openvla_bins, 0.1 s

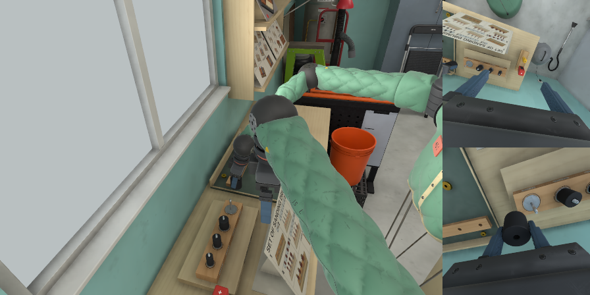R 65 149 1241, -12 76 64, -35 58 -74, 50. L 110 114 637, 7 81 59, -26 58 -77, 110. Base. Camera 1058, -6 -80 -59

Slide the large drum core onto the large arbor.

122 137 122 126 127 127 93 128 128 128 128 128 128 255 128 128 128
